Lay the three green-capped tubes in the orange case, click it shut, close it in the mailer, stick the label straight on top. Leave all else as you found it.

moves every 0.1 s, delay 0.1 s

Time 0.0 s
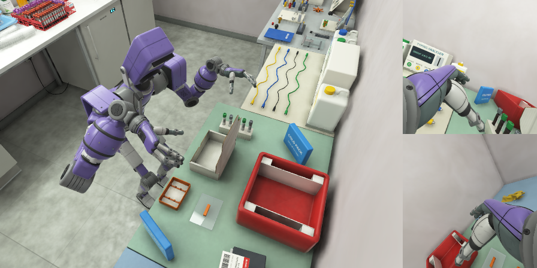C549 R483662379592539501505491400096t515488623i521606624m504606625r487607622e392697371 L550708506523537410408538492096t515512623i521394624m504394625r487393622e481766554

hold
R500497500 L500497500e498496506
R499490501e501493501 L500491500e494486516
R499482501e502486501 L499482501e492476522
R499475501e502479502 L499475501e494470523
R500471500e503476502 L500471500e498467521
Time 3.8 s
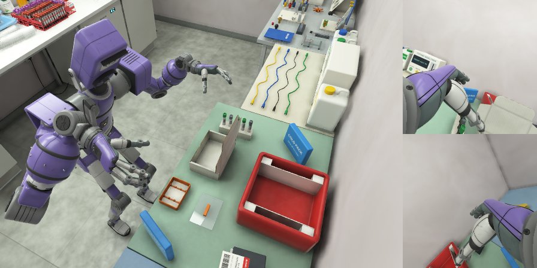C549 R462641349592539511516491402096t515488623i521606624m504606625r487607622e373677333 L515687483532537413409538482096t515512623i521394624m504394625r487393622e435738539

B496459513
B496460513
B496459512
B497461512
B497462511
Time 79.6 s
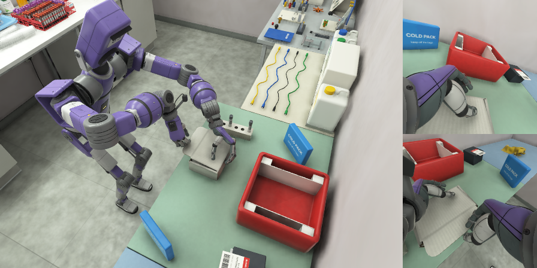C549 R483723437536587533511531406013t515532625i521561626m504560625r487561621e421655387 L520727412472560425404486525043t509484624i521426625m504426625r487425622e481703524

R497515502495500489500 Lt504498500
R498510501496500490500m500502501 Lt506497500
R499507501496500491500 Lt506497500
R499507501496500492500
R499507501496500492500m500503501
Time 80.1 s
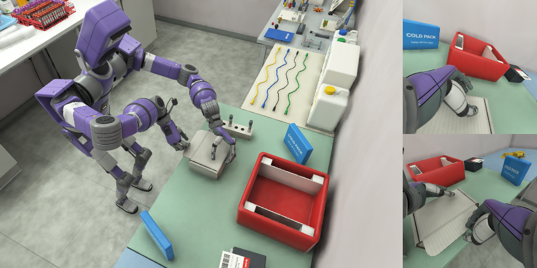C549 R482729438553581525516519403013t515532625i521561626m504560625r487561621e424659389 L520727412472560425404486525042t513482624i521426625m504426625r487425622e481703524

R500507500496500493500
R500507500497500493500 Lt500499500
R501507500497500494500
R501506499497500495500
R501505499497500495500
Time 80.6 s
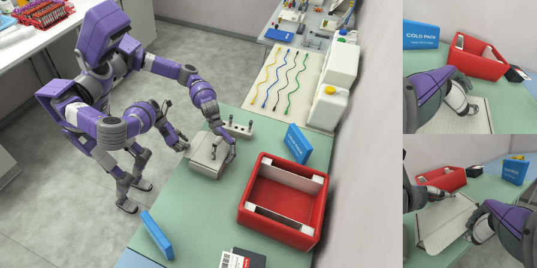C549 R482731438563575520519510402014t515532625i521561626m504561625r487561621e427662391 L520727412472560425404486525040t515481624i521426625m504426625r487425622e481703524

R501505500498500494500m499503501
R501506500498500494500
R501506499498500495500m499503501
R501506499497501495500
R501505499498501495500
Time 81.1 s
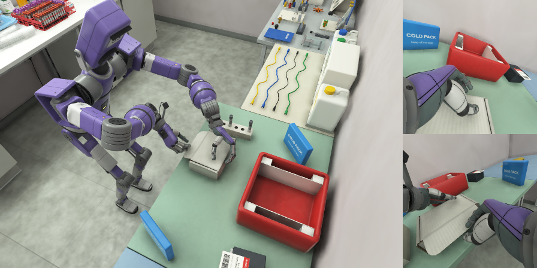C549 R482733438571569517520504402014t515532625i521561626m504561625r487561621e429665393 L520727412472560425404486525040t515481624i521426625m504426625r487425622e481703524

R501504499499500497500
hold
R501502499
Rm500503501
L501500500500500501500
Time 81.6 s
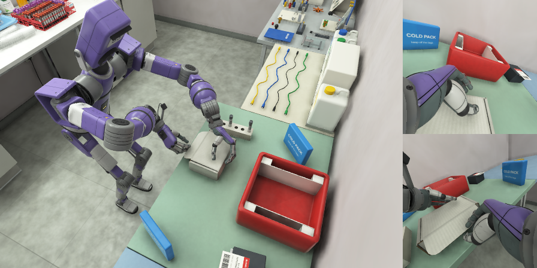C549 R482734438574565515520501402014t515532625i521561626m504561625r487561621e430667394 L520727412472560425404486525040t515481624i521426625m504426625r487425622e481703524

R502502499499501498500 L502500499502497504500
R502503498497501496500 L503499497503493509500
R502503498497501495500 L503498496504491512500r501501500
R502503498497501495500m500502501 L504498496505490512500
R502504498497501495500i500500499 L503499497504492510500
